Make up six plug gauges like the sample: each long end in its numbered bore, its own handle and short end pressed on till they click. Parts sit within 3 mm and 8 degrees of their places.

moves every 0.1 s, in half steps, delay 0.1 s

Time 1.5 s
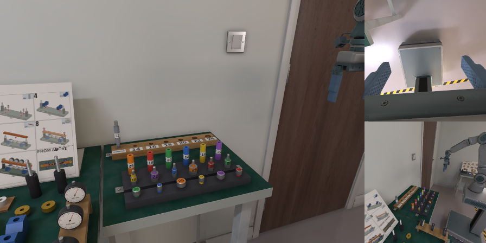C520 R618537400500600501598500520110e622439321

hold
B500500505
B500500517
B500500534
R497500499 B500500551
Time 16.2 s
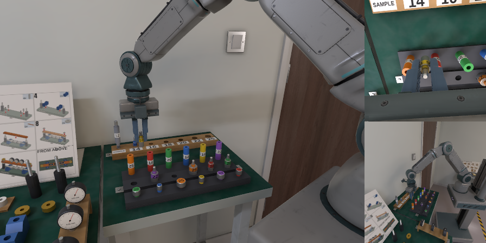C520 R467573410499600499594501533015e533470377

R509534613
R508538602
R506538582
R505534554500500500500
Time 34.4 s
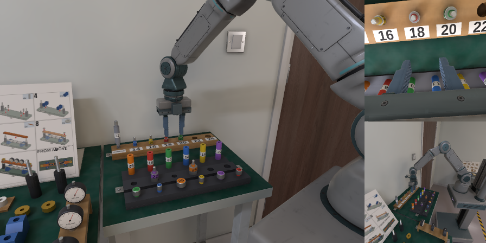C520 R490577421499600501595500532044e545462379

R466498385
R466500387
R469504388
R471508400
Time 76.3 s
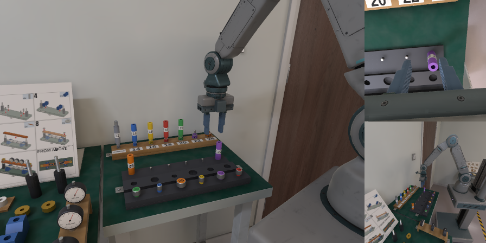C520 R529574421499600501595500532042e565450374

R518524486
R505516497
hold
R498502501
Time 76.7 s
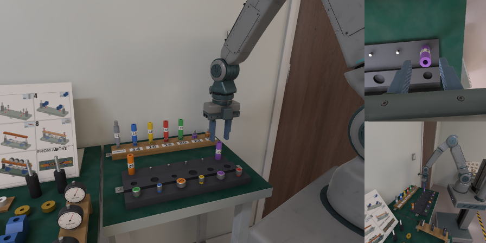C520 R531578419500600500595500532042e565451375

hold
R500500500
R500504500
R502532499
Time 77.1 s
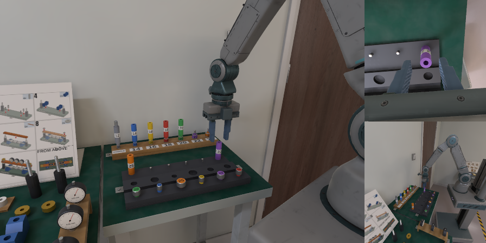C520 R531578419500600501595500532042e565451375

R502560499500498500500
R500556500
R500530500
R500510500
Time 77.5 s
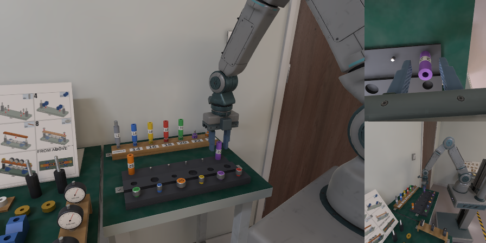C520 R531588419500600500594500533042e561456381

hold
hold
R500498500501500502460
R500498500501500502460
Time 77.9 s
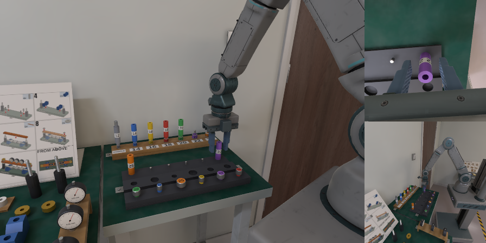C520 R531588419499600501594500533025e561456381

R500500500500500500476
hold
R500494500
R500472500
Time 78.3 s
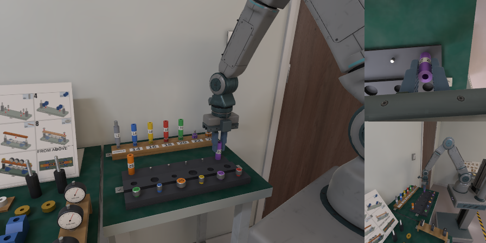C520 R531588419500600501594500533018e561456381

R496448506
R481442532
R463450564
R450462586
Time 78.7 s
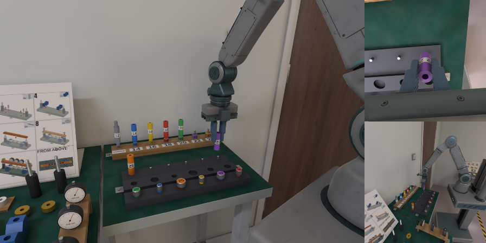C520 R527577425499600501594500533018e563453378

R448468592
R448472592500502500500
R448478592
R454488580
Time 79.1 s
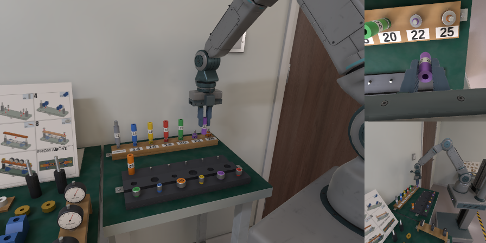C520 R517571444500600500595500532018e559461387

R463498564
R480508535
R493514513
R500512500
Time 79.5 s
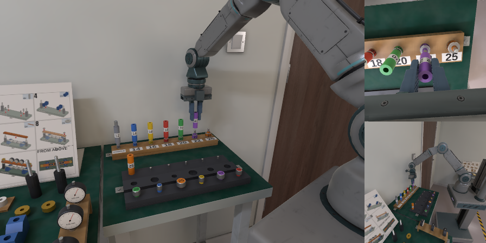C520 R512572452500600500595500533018e556467392

R500504500
hold
hold
hold
R500502500e505502506
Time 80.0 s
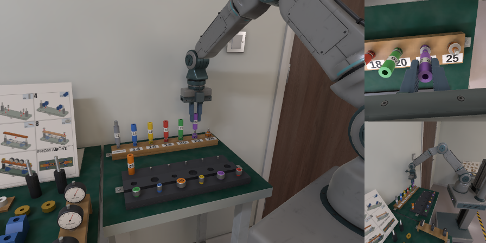C520 R512573452500600500595500532018e555467392

R500506500
R502514499
R499520498
R499522498
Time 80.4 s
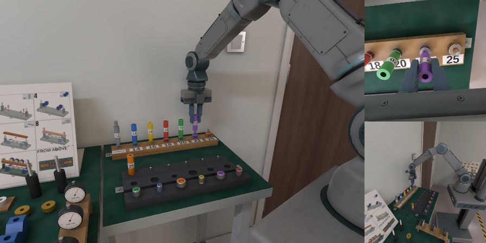C520 R512576452500600500595500532018e556468393

R500522500
R500522500
R500522500
R500514500
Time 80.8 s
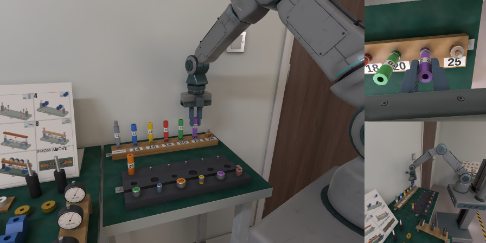C520 R512578452499600501595500532018e555469394

R500504500
R502502499
hold
hold
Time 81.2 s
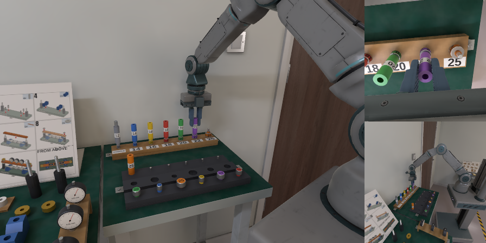C520 R512578452499600501595500532018e555469394

R500502500499500498521
hold
hold
hold
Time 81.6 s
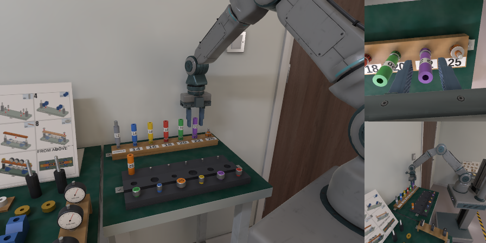C520 R512578452500600500595500532039e555469394

R500480500
R500448500
R485432483501500502503
R457446452
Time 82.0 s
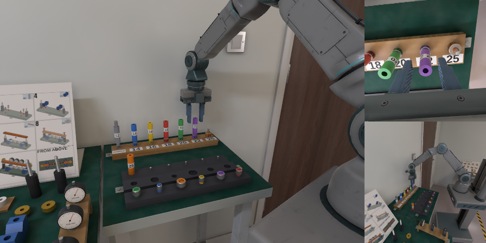C520 R511570451500600501595500532042e556465391

R431472423
R421490412
R421498412
R421504412
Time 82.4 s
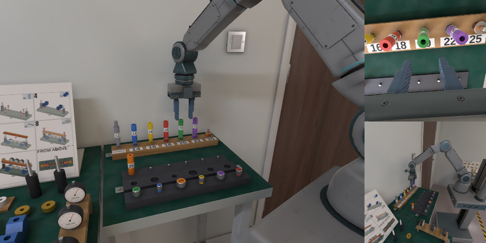C520 R496566435499600501595500532042e550461382

R418506412
R418510412
R421512412
R422514414
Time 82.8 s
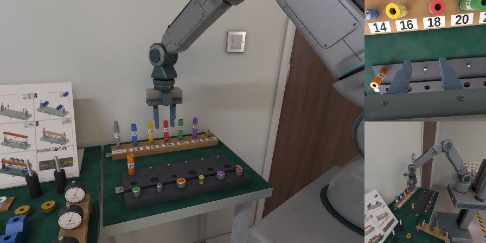C520 R480568417499600500595500532042e541462375

R422516414
R422520414
R430526421e455524478
R442530435e460526484
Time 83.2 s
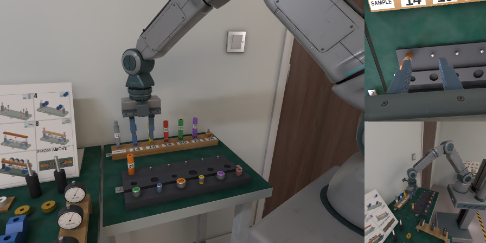C520 R464572400499600500595500532042e532465369

R463532458e469522491
R482526482
R496518497
hold
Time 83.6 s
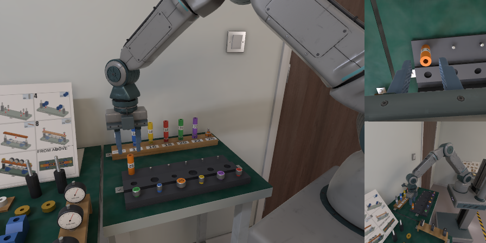C520 R459578394499600500595501532042e527469368

hold
hold
R500532500
R499560498
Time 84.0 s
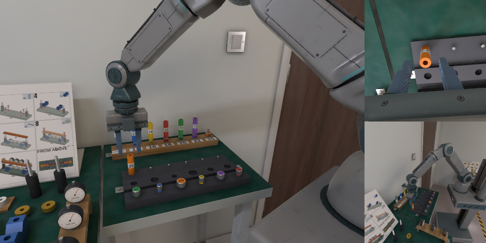C520 R460579395499600500595501532042e527469368

R499560498
R500530500
R502508499
hold
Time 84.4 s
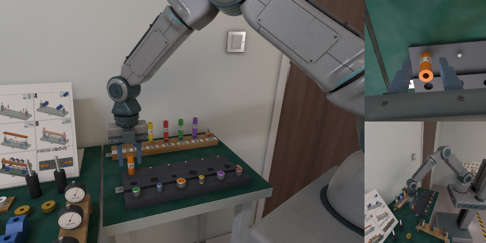C520 R460588394499600500595501532042e524473370

hold
R500500500500500500460
R501500502500500500460
R501500502500500500476
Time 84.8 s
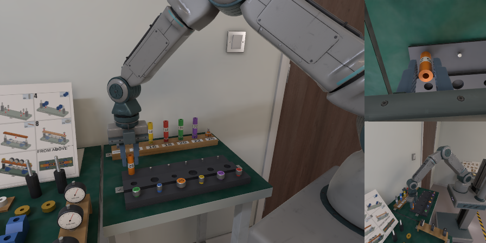C520 R459588394499600500595501532018e523473370

hold
R500496500
R500472500
R504446503
R523424522
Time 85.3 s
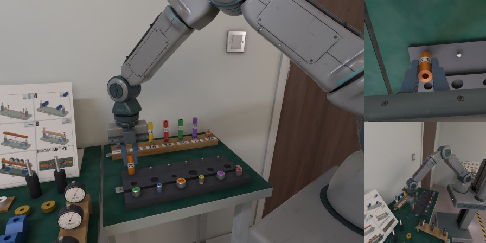C520 R459584394499600500595501532018e525471369

R547422543
R566430563
R576442569
R579452574
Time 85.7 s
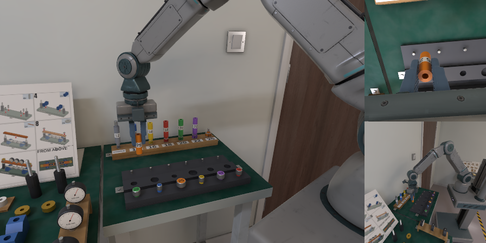C520 R469570403499600500595501532018e537462370

R582458577
R585464578
R586470579
R586474579
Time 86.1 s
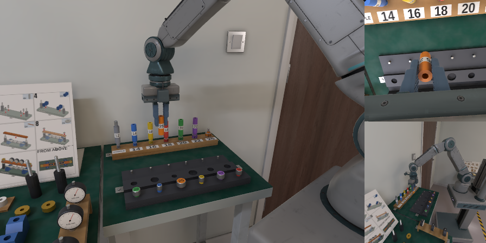C520 R486562419499600500595501533018e548457374

R585478582
R585484582
R587490581
R586498579e541508535
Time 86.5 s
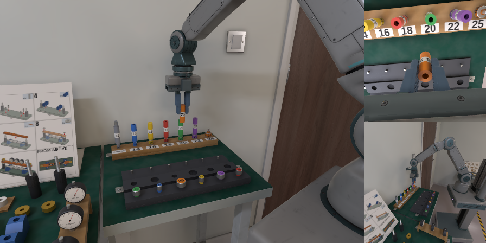C520 R503558436499600500595501533018e556456379

R586508579e539514541
R582528577
R575546572
R553560551
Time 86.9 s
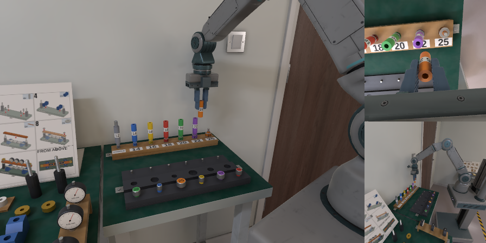C520 R520561451499600500595501533018e563460388

R531564529
R512550510
R503530501
R500512500
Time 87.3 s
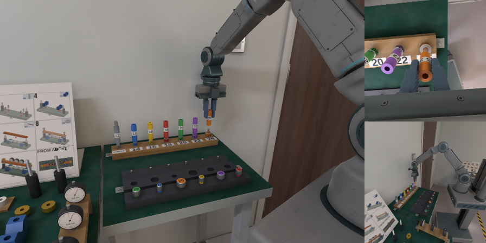C520 R526572457500600501595500533018e563465393

R499504498499500498500
R500500500
hold
hold
